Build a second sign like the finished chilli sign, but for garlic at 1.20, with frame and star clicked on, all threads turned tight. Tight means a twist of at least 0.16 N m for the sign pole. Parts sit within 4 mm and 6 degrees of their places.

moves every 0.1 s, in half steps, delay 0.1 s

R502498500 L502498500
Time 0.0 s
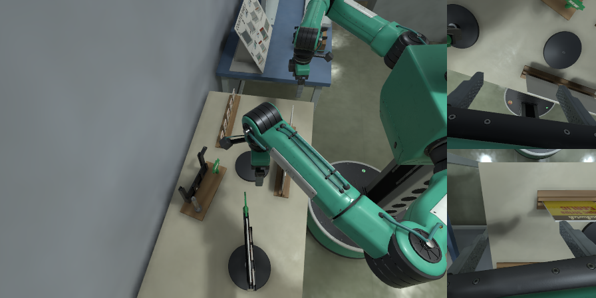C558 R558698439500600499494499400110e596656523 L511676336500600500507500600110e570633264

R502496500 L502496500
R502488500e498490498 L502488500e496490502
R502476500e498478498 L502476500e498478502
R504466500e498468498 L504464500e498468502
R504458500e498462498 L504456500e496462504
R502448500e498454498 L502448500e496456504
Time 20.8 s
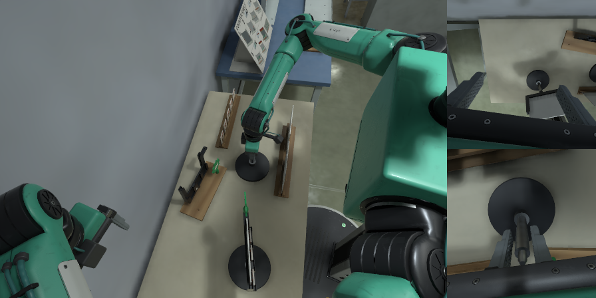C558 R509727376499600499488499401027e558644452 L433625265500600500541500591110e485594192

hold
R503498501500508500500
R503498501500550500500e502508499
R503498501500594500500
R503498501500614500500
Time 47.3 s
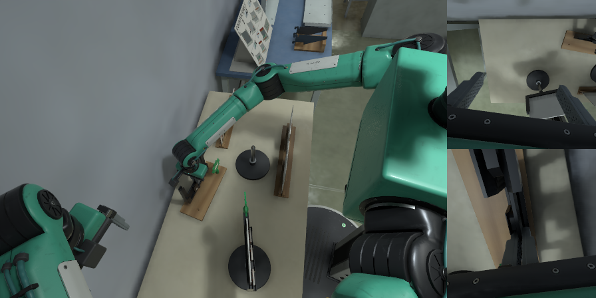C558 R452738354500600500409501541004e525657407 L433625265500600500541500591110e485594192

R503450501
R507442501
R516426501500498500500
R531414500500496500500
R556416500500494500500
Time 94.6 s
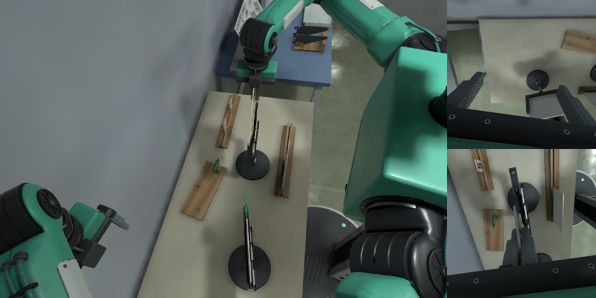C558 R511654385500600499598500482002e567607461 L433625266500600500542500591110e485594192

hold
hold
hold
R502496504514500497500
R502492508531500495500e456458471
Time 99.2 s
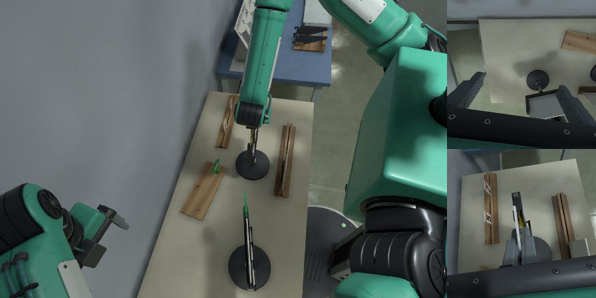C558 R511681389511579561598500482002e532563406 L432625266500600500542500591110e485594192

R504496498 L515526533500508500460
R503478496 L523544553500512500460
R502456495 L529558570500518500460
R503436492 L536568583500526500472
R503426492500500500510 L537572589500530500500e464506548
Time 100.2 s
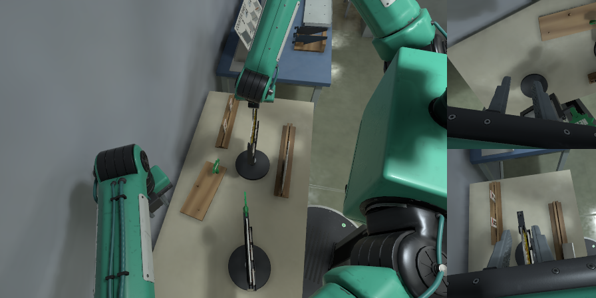C558 R513659394510581558598500482030e549549415 L446656300500600499578500562032e470598211

R590494575478500505500e628502605 L537574589503558501500e465524581
R595500570475500504500e643516604 L534568584502554499500
R590502562473500505500e658540605 L532564576500552500500
R579502554473500505500e660576606 L528558567501544502500
R568502548475502504500e655608600 L524552560501536502500
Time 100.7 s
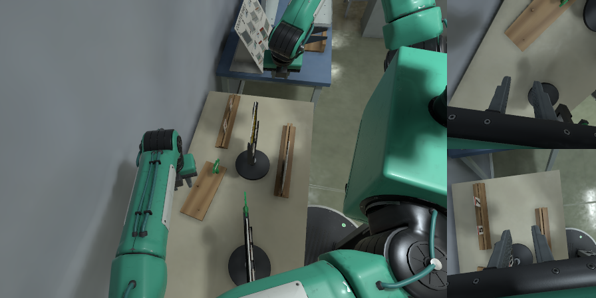C558 R536657413506592538598500482030e588552444 L455677324500600499599500514032e461605232

R563502544479502502500e648632586 L521546554500532500500
R560500543481500503500e646650564 L521546550500528500500
R560500543481500503500e639658539 L521546550503524501500
R560500541483500502500e624666517 L521544550503522501500
R560498541486500503500e603678499 L521544550500522500500
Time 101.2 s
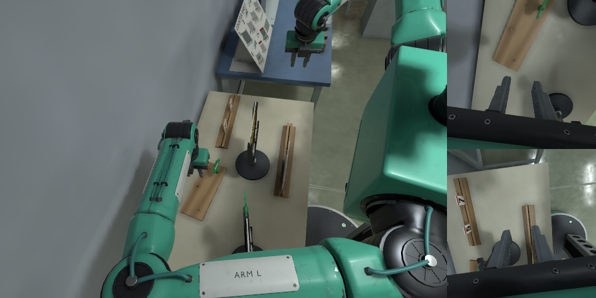C558 R553658427503599517598500482030e631590464 L461691340500600500599500484032e458612249

R563498548486502503500e588678475 L522552556500522500500
R571500555487502500500e588650457 L526560563500522500500
R573500555488502499500e577606449 L529566569501520502500
R568498548493502499500e563560452 L527568569501518502500
R552496536495500498500e545528465 L523566558502512499500
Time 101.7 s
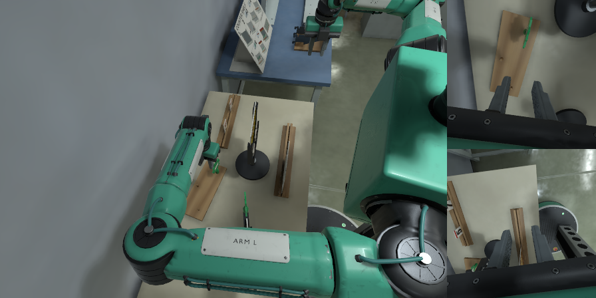C558 R571658440499600502598501482030e657635456 L468706357500600499593500464032e459622269

R534496523e526508480 L518556545
R517496511e512500492 L512542528
R506496504e502496499 L506528512501500502500
Re499494503 L504516503
R501496497500500500500
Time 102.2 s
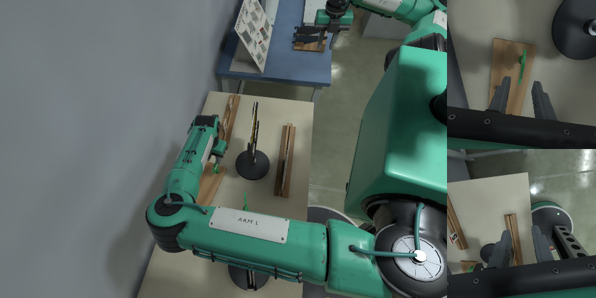C558 R579658447500600499598500482030e665640450 L472721369500600499591499459032e462631282

hold
hold
hold
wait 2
R499496494 L499498494
hold
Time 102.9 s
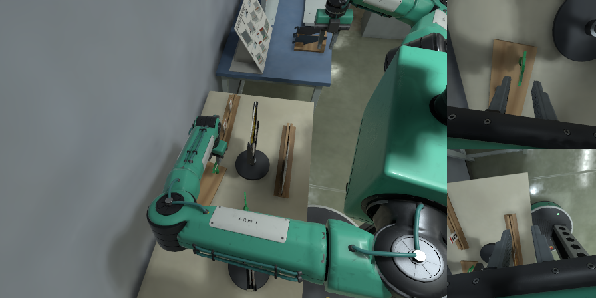C558 R579658447500600499598500482030e665639450 L472721369500600500591500459032e463632282

hold
hold
L504514503500500500494
L508530507
L507544505502500499500
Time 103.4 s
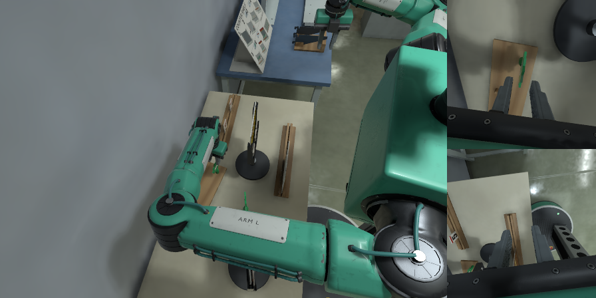C558 R579658446500600499598500482030e665639450 L472724369500600499591500459026e463632282

L503548501
L501550497
L503546496
L503534496
L501520497500502500496
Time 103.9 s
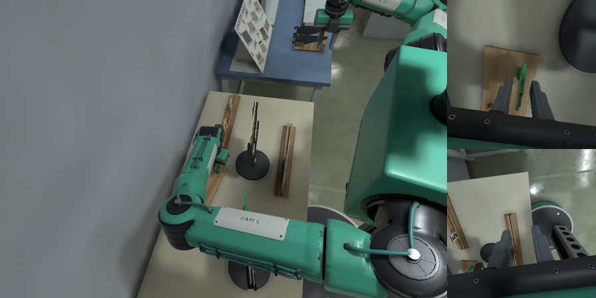C558 R578658446500600499598500482030e665639450 L473737370501600500591499459026e465641285

L501510497
L502504499
hold
L501498497
L501498497501498502478
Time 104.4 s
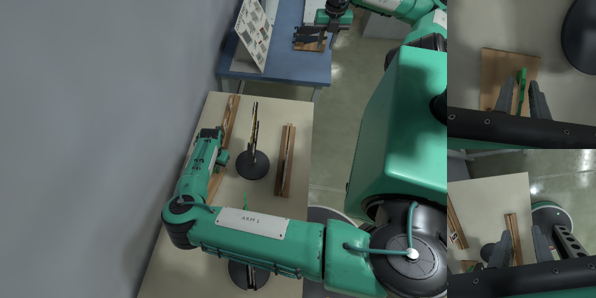C558 R578658446500600499598500482030e665639450 L473739370501600500591499458022e466643286

hold
L501498497500500500500
hold
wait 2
L501480497e496486502
L501462497e492474497
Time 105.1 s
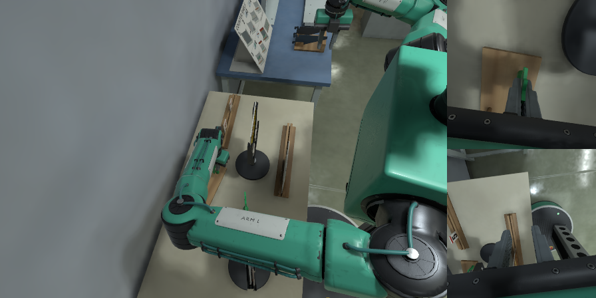C558 R578658446500600499598500482030e665639450 L473739370500600500591500459003e466643285

L502448499e491470496
L503440501500498500500e492468497
L505420511500496500500e492456502
L509400522500494500500e494448510
L517392541500492500500e501448529
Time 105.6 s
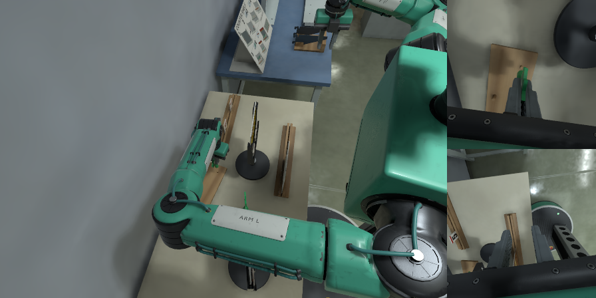C558 R578658446500600499598500482030e665639450 L474724371500600501592500460003e464634284

L526394559499490498500e511450553
L535402572499488498500
L540410578500486500500
L549412574501486502500
L560410564501486502500
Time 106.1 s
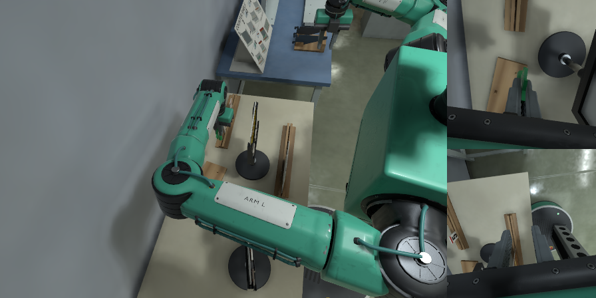C558 R578658446500600499598500482030e665639450 L481697388501600500595499470003e467621298

L571410551500488500500e534454561
L579412540500490500500e534448552
L578422529500492500500
L575436522502494499500
L560454516
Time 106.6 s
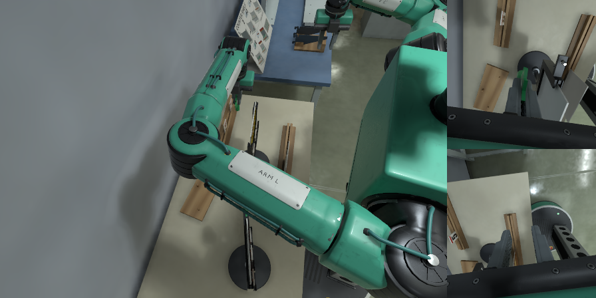C558 R579658446500600499598500482030e665639450 L500674402500600500598500480003e475608312

L546474510500498500500
L530492505
L514504502
hold
hold
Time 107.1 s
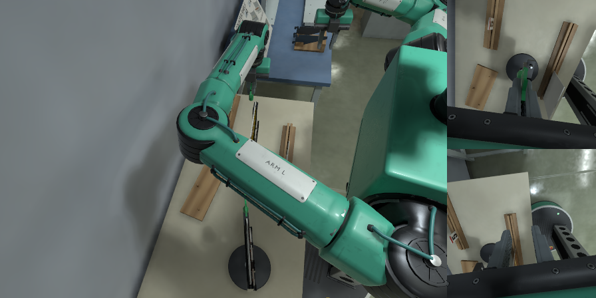C558 R578658446500600499598500482030e664639451 L511668405500600500598500482003e479606317

hold
L503498496
hold
hold
L511504499
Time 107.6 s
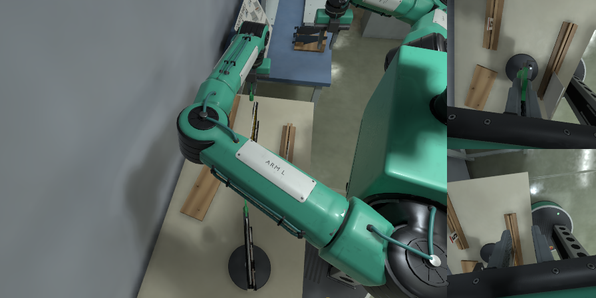C558 R578658446500600499598500482030e664639451 L511668405500600500598500482003e479606317

L521510501500502500500
L523512502
L519510502
L512510501
L504510498
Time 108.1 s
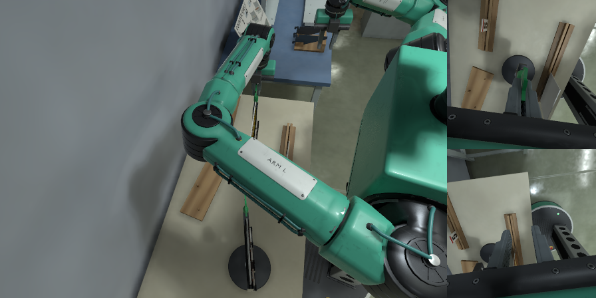C558 R579658446500600499598500482030e664639451 L515671407500600500598500481003e481607320

L501512497
L501514497
L503514496
L503512496e504500503
Le504498503
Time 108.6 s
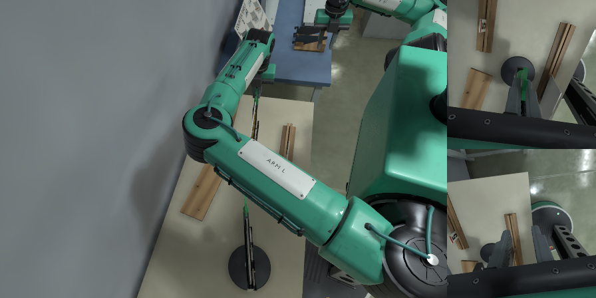C558 R578658446500600499598500482030e664639451 L516675407500600500598500481003e481610320

hold
L501502497
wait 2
L503508496
L503514496
L503518496
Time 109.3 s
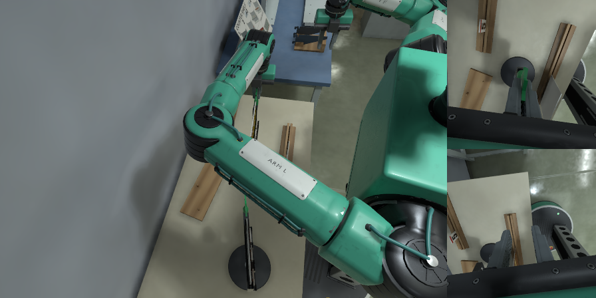C558 R579658446500600499598500482030e664639451 L516675407500600500598500481003e481609320

L500522496
L503522496
L502524495
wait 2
L502516495
L502508495
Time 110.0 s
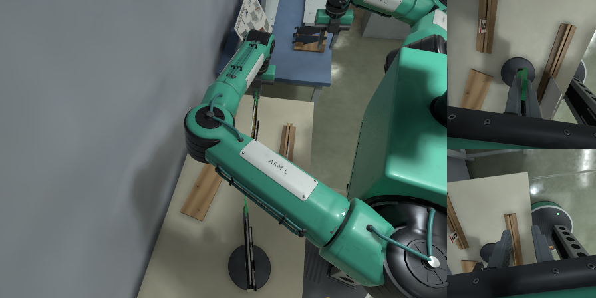C558 R579658446500600499598500482030e664639451 L516676407500600500598500481003e481610320

L503500496
L503492496
hold
L503492496
hold
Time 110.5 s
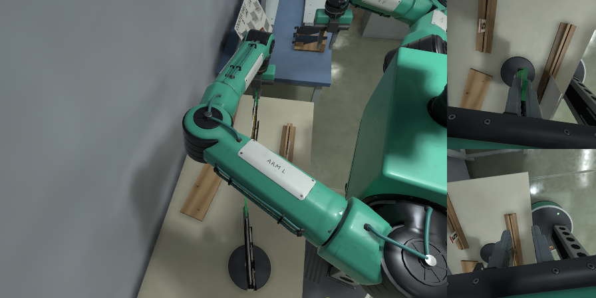C558 R578658446500600499598500482030e664640451 L515676407500600500598500481003e481610320

hold
L503492496500500500517
hold
hold
hold
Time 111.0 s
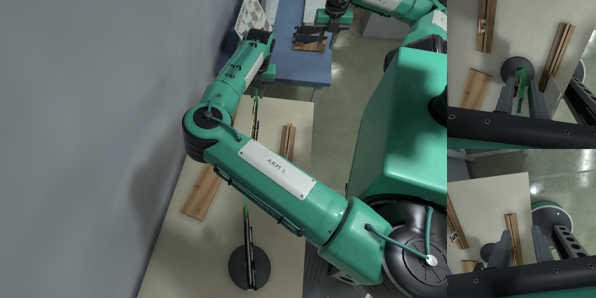C558 R579658446500600499598500482030e664639451 L516675407500600500598500481020e481609320

L499496498
L499482498
L501464497
L502444495
L503430496500500500540e505464502
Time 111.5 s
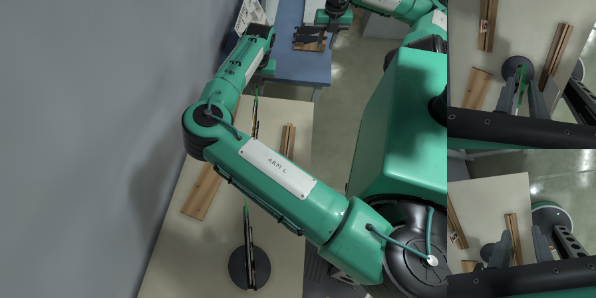C558 R578658446500600499598500482030e664639451 L516669407500600500598500481020e481607320

L503422496500500500540e507456501
L503424496500500500539e509458500
L503434496
L501444497
L501462497
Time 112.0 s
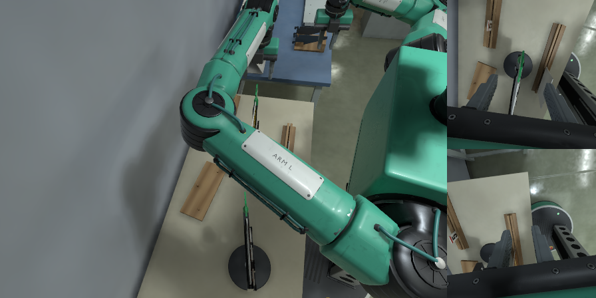C558 R579658446500600499598500482030e664639451 L516650407500600500598500481070e482597319

L501476497
hold
hold
hold
hold
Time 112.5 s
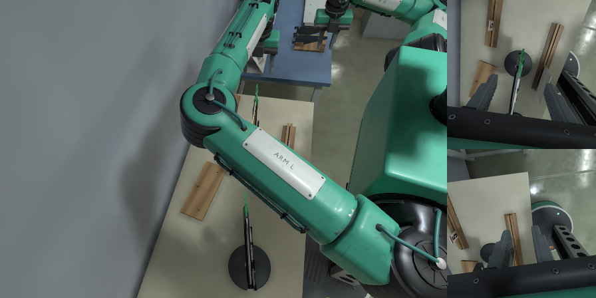C558 R578658446500600499598500482030e664639451 L516646407500600500598500481070e483594319

hold
hold
hold
hold
hold
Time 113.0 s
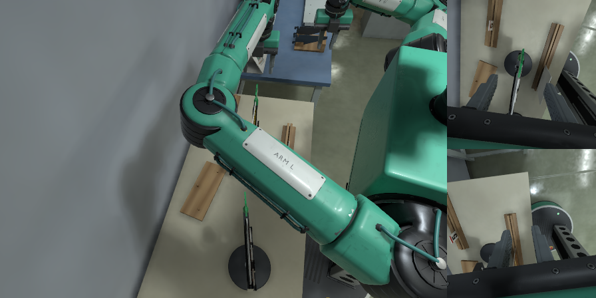C558 R578658446500600499598500482030e664639451 L516646407500600500598500481070e483594319

done
